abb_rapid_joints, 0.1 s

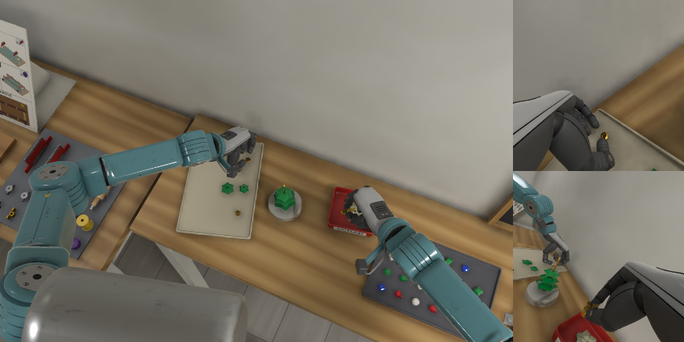R joints 67 51 -87 107 53 -21 35, 490 -93 1021, 11 41 -91, 75 56 34, 0, tips 16 37 124, 16 54 125, 6 45 62. L joints 52 41 -70 86 37 -45 57, 555 197 911, 2 -21 -98, -100 2 -2, 10, tips 17 -29 107, 18 -65 108, 6 -44 74. Torso joints 415. Base. Camera 68 -161 2038, 37 25 -89, 45 -89 -7
T_ROB_R: MoveAbsJ [67.1,50.8,-86.7,106.9,52.7,-20.8,35.4], vmax, fine, tool0;
T_ROB_R: g_MoveTo 0.0;
T_ROB_R: Set_thumb [15.5,37.3,123.9];
T_ROB_R: Set_index [16.3,54.5,125.0];
T_ROB_R: Set_middle [6.2,44.7,62.5];
T_ROB_L: MoveAbsJ [52.2,41.2,-70.2,86.3,36.9,-45.4,57.0], vmax, fine, tool0;
T_ROB_L: g_MoveTo 10.2;
T_ROB_L: Set_thumb [17.2,-29.2,106.8];
T_ROB_L: Set_index [17.7,-65.3,107.5];
T_ROB_L: Set_middle [6.1,-43.6,74.0];
Set_torso [415.0];
Set_base [0.0,0.0,0.0];

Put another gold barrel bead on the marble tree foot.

T_ROB_R: g_MoveTo 0.6;
T_ROB_R: Set_thumb [17.1,45.7,121.1];
T_ROB_R: Set_index [18.2,45.8,121.6];
T_ROB_R: Set_middle [6.2,44.8,62.5];
T_ROB_L: MoveAbsJ [51.4,40.2,-70.3,84.7,36.0,-44.3,57.1], vmax, fine, tool0;
T_ROB_L: g_MoveTo 9.1;
T_ROB_L: Set_thumb [17.2,-31.8,106.3];
T_ROB_L: Set_index [17.7,-62.8,107.5];
T_ROB_L: Set_middle [6.5,-43.5,73.4];
